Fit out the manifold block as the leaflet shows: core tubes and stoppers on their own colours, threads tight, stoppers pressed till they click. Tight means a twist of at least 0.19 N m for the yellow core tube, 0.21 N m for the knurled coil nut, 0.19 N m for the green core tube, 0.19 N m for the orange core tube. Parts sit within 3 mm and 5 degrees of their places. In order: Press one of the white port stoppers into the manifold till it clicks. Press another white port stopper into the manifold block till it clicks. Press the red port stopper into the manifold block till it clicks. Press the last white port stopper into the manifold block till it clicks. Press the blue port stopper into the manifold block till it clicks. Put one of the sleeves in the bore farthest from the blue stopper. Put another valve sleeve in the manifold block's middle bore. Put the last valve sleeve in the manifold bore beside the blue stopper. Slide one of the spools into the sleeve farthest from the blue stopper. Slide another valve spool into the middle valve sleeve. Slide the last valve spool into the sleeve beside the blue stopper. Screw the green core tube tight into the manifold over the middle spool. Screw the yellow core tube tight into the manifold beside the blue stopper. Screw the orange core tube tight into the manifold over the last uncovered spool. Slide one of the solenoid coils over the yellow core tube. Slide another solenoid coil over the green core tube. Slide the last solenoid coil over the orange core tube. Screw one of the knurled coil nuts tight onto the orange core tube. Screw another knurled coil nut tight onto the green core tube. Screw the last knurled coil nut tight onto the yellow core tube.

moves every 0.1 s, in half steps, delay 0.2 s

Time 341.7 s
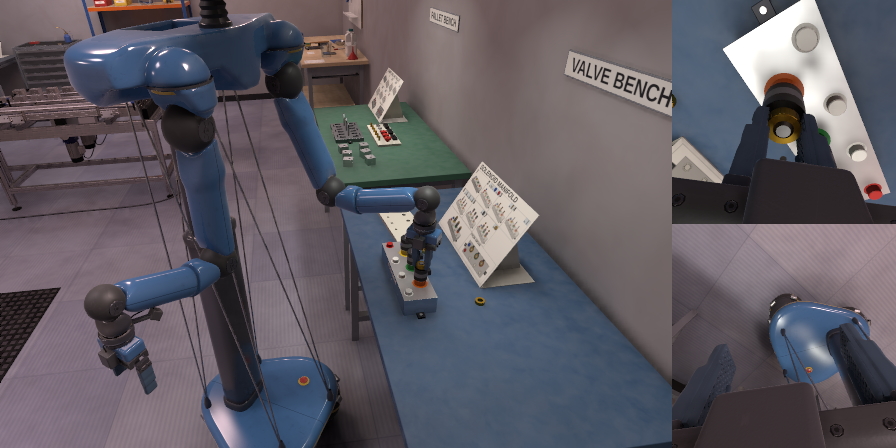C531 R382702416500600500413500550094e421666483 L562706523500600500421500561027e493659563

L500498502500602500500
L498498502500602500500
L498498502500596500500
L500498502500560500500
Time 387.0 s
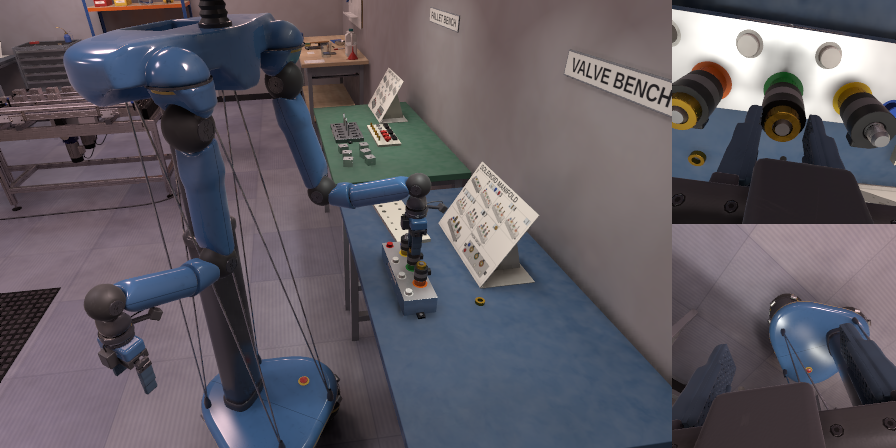C531 R382702416500600500413500550094e421666483 L560705545500600500482500598038e486663572

L498500502500392500500
L500500500500392500500
L500500500500390500500
L500500500500392500500
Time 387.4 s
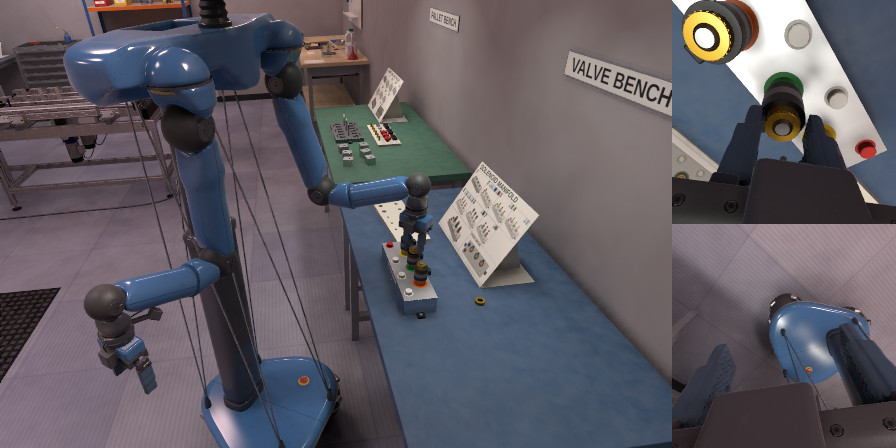C531 R382702416500600500413500550094e420666483 L560705545500600500415500553038e486663572

L500500500500392500500
L500498500500392500500
L500498500500392500500
L500500500500392500500
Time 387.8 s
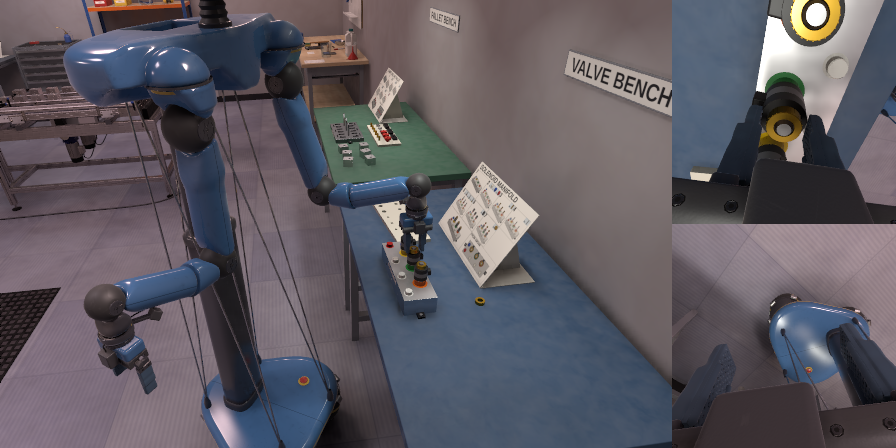C531 R382702416500600500413500550094e420666483 L560705545500600500404500473038e486663572

L500500500500392500500
L500500500500392500500
L500500500498392500500
L500500500498392500500
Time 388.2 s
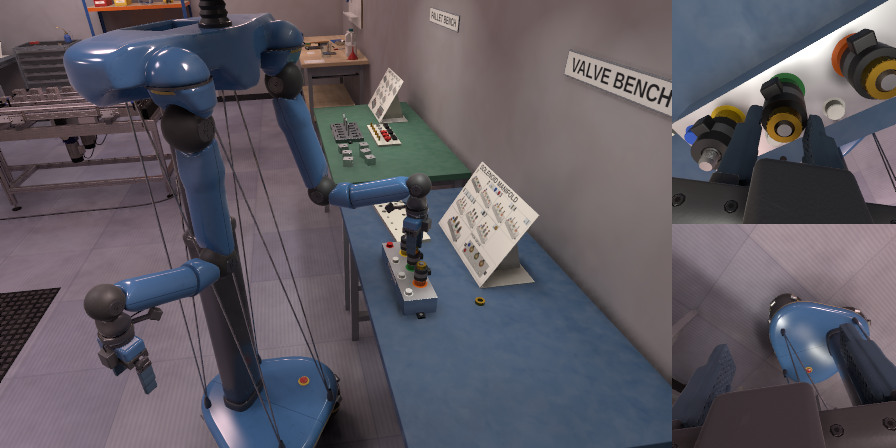C531 R382702416500600500413500550094e421666483 L560705545500600500455500411038e486662571

L498500500500392500500
L500498500500392500500
L500498500500392500500
L500500500500392500500
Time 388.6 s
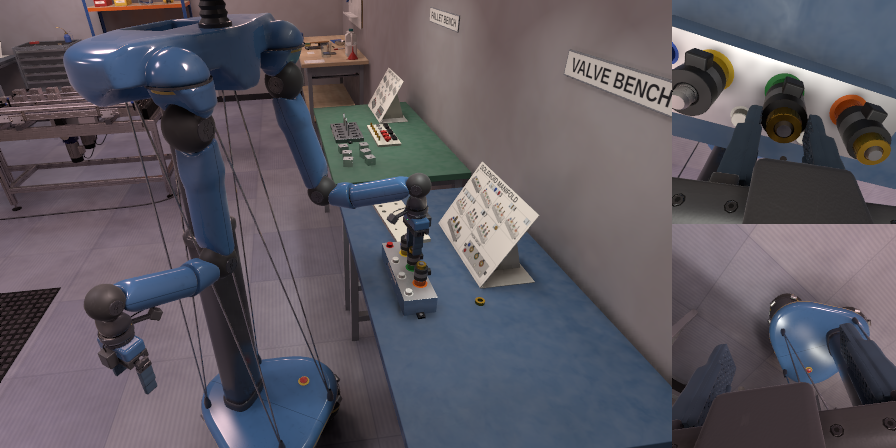C531 R382702416500600500413500550094e421666483 L560705545500600500535500406038e486663572

L500500500500390500500
L500500500500406500500
L500500500500436500500
L500500500498466500500
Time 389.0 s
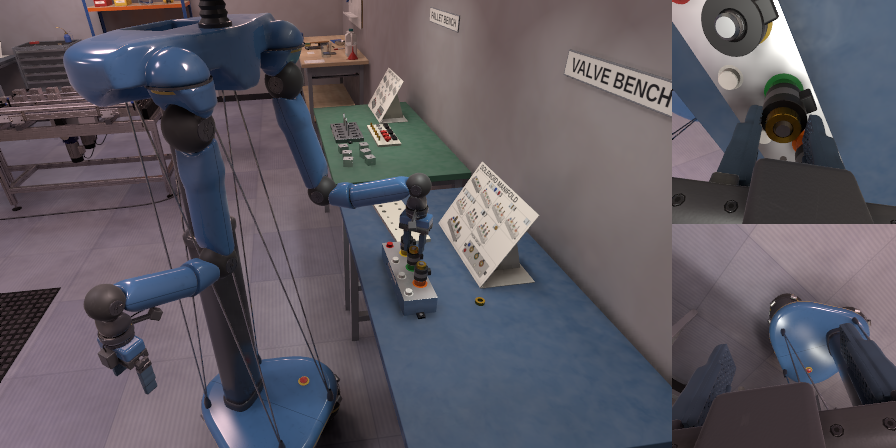C531 R382702416500600500413500550094e420666483 L560705545500600500592500462038e486662572

L500500500498486500500
hold
hold
hold
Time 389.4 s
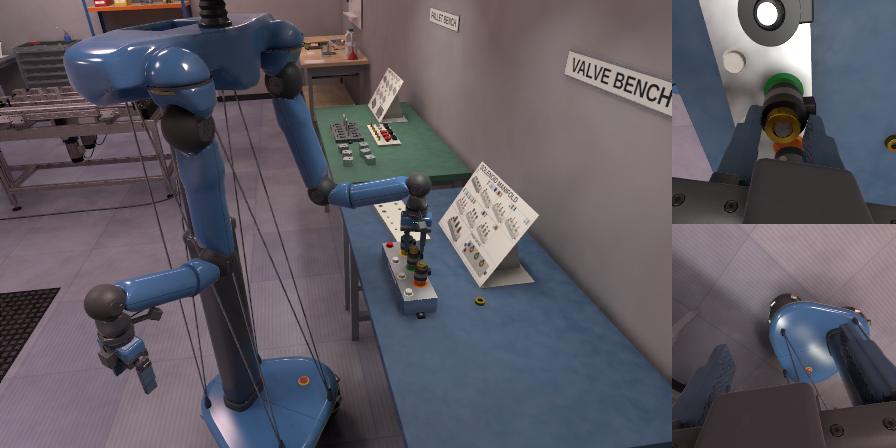C531 R382702416500600500413500550094e420666483 L560705545500600499599500485038e486663572

hold
L500500500500502500462
hold
hold
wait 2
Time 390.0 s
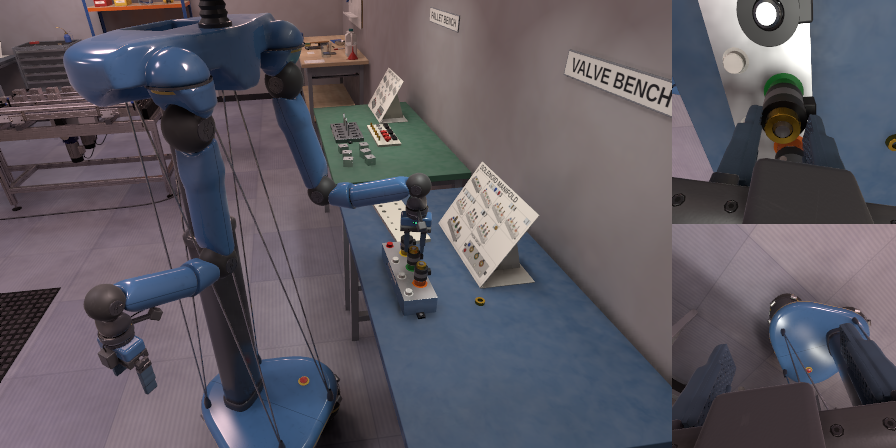C531 R382702416500600500413500550094e421666483 L560705545500600499599500483038e486663572

hold
L500498500500522498500
L500498500500564498500
L500498500500594500500
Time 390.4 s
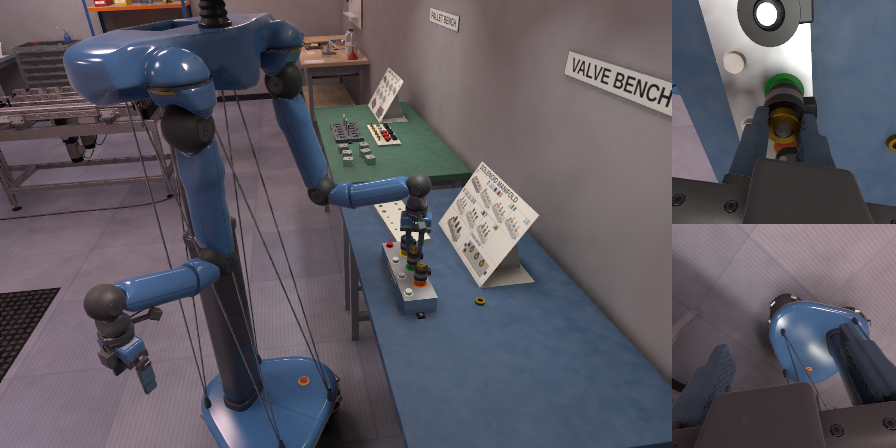C531 R382702416500600500413500550094e420666483 L560705545500600499599500483027e486663572

L500498500500602500500
L500498500500602500500
L500498500500602500500
L500498500500602500500
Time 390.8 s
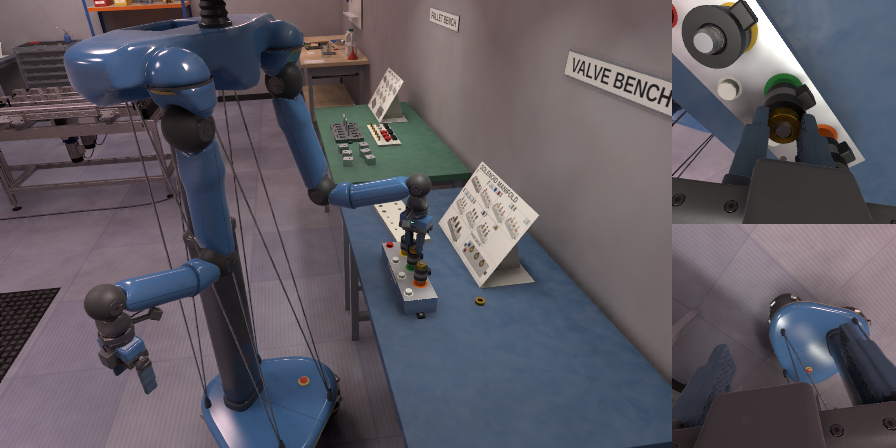C531 R382702416500600500413500550094e421666483 L560705545500600499571500429027e486663572

L500498500500602500500
L500498502500602500500
L500498502500602500500
L500498502500602500500
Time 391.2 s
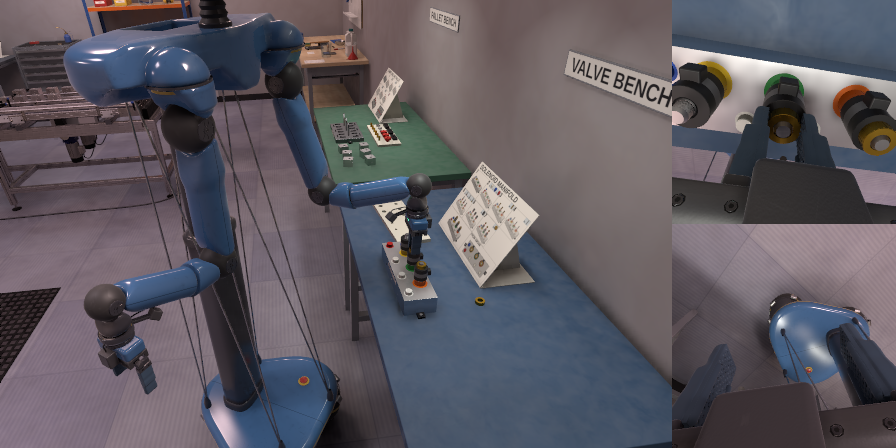C531 R382702416500600500413500550094e421666483 L560705544499600500500500400027e486662572

L500498502500604500500
L500498502500604500500
L500498502500602500500
L500498502500602500500
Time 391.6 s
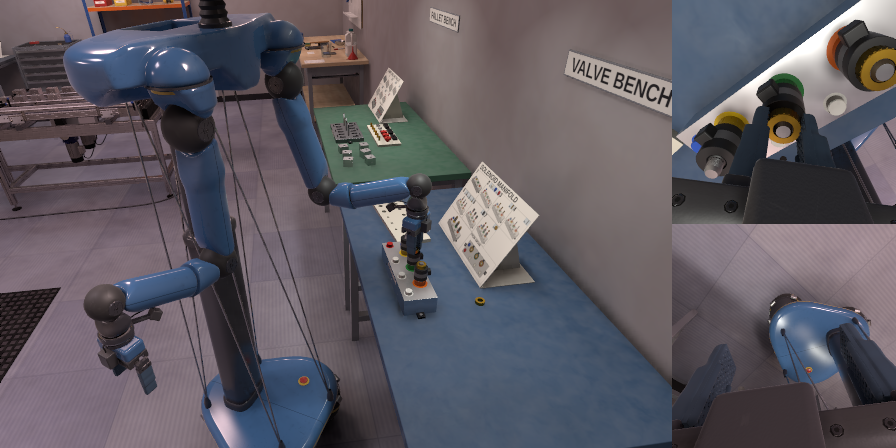C531 R382702416500600500413500550094e420666483 L560705544499600500429500429027e486662571

L500498502500602500500
L500498502500602500500
L500498502500602500500
L500498502500602500500
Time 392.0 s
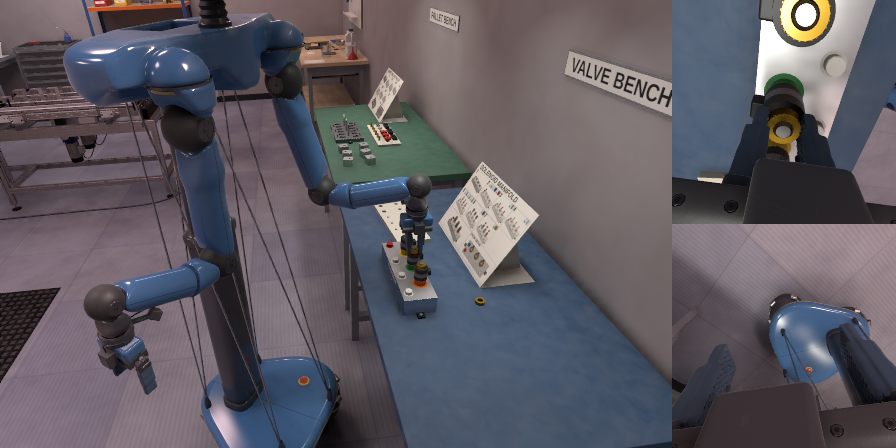C531 R382702416500600500413500550094e420666483 L560706544500600500400500500027e486662571

L500498502500604500500
L502498502500580500500
L502498502500540500500
hold
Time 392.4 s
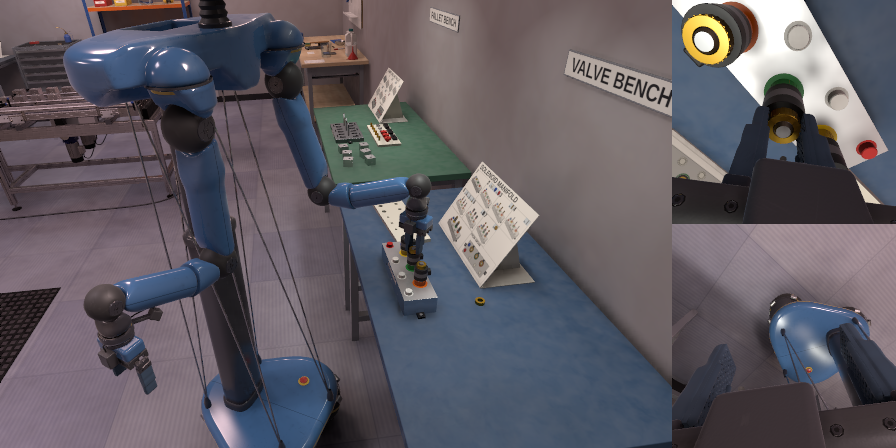C531 R382702416500600500413500550094e421666483 L559706544500600500428500570027e486663571

hold
L498498500500514500500
L498498500500526500500
L498498500500520500500
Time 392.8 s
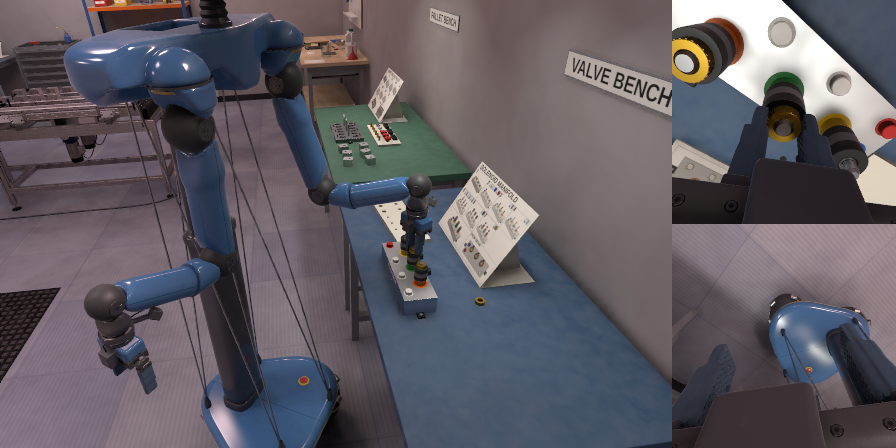C531 R382702416500600500413500550094e421666483 L560706545500600500441500581028e486662571

hold
hold
L500498500500502500519
hold
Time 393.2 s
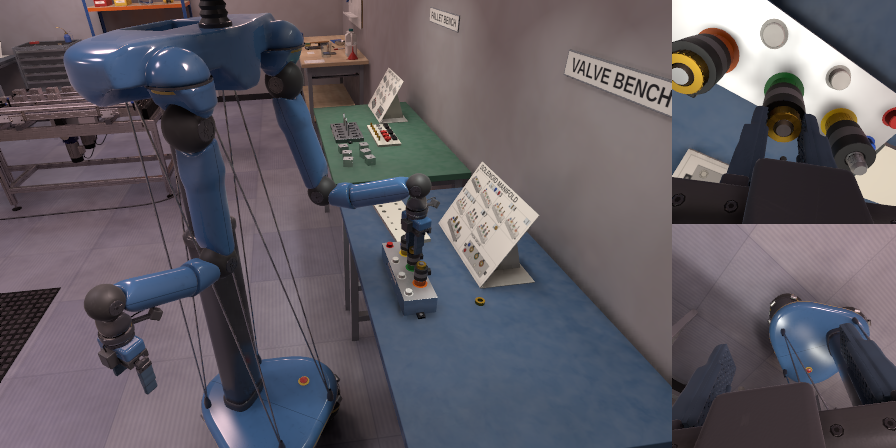C531 R382702416500600500413500550094e421666483 L560705545500600500451500587029e486663572

hold
hold
hold
hold
L500498502
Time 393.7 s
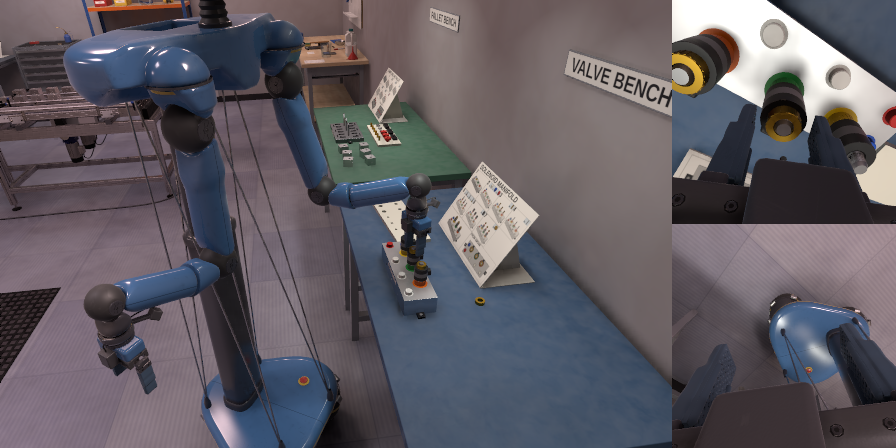C531 R382702416500600500413500550094e420666483 L560705545500600500452500588048e486662571

L500484502
L498468500500498500500
L500464498500488500500
L500470498500474500500
L502478498500452500500
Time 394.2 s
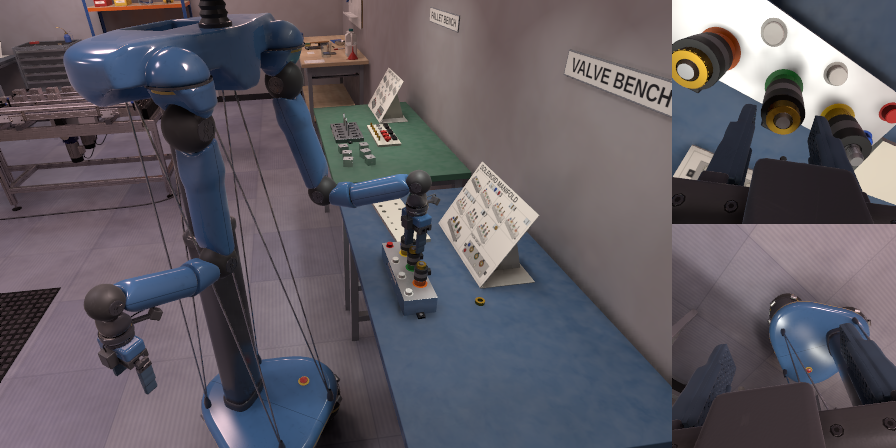C531 R382702416500600500413500550094e420666483 L560702545500600500451500587048e487662571

L504484497500432500500
L507490495500418500500
L505494495500410500500
L505498495500406502500
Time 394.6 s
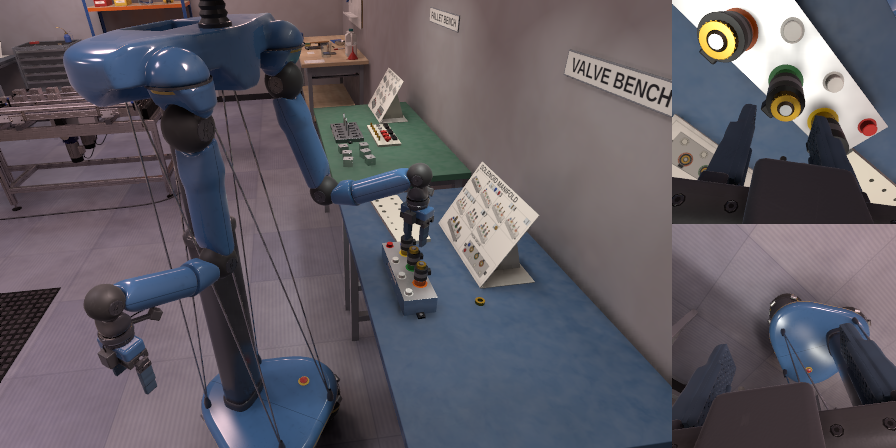C531 R382702416500600500413500550094e420666483 L560697544500600500424500565048e489662571

L505498495500404502500
L505500495500404500500
L505500493500406500500
L507500493500406500500
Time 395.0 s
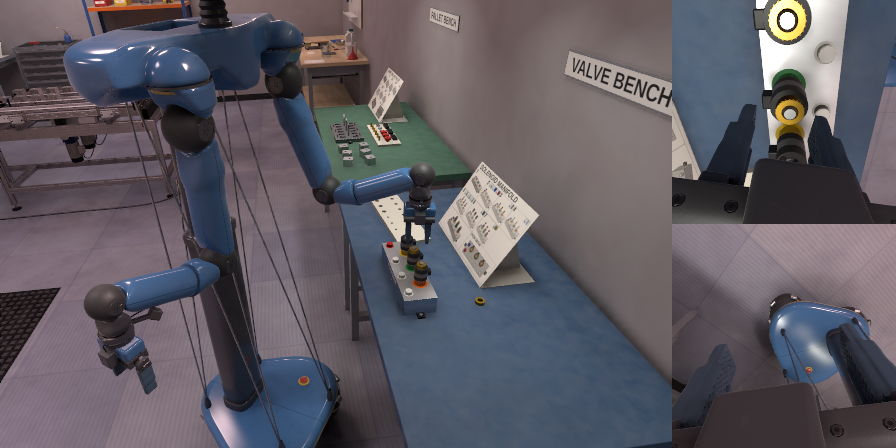C531 R382702416500600500413500550094e420666483 L561696543499600500400499500048e490661570

L507502495500406500500
L504502497500414500500
L502502496500424500500
L502502496500444500500
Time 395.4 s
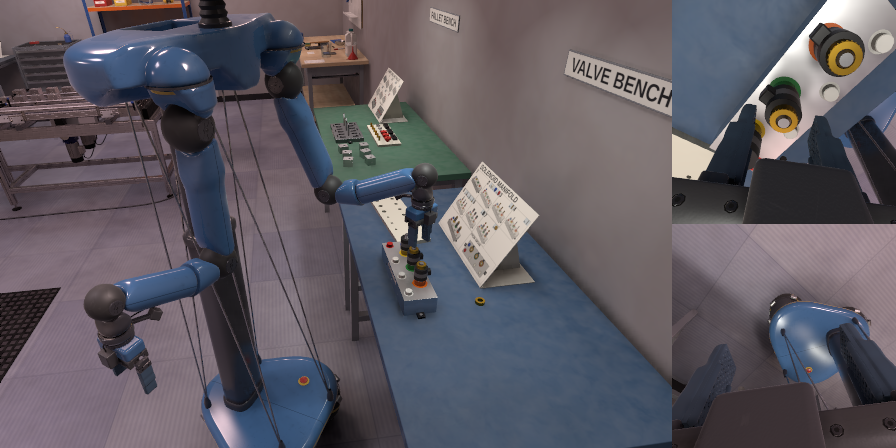C531 R382702416500600500413500550094e420666483 L563696541499600500425500434048e492660569

L502502498500464500500
L502500498500482500500
hold
hold
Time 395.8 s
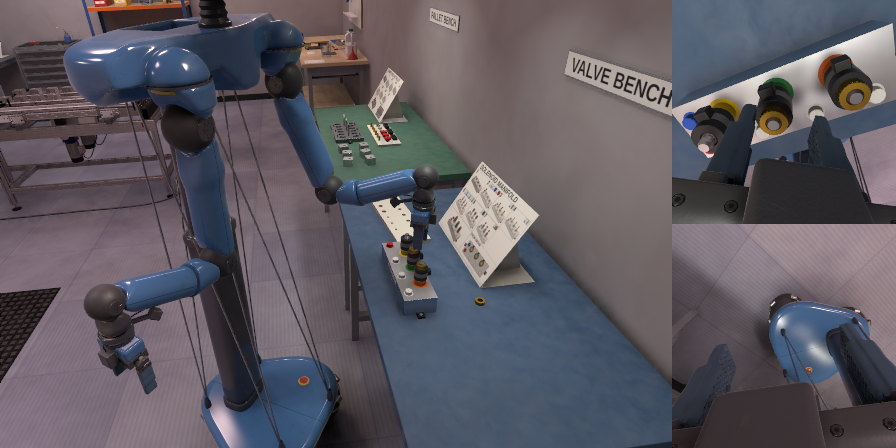C531 R382702416500600500413500550094e420666483 L563697541499600500461500408048e492660569

hold
B502500500
B507500500
B514500501
L504502499500500500500 B521500501
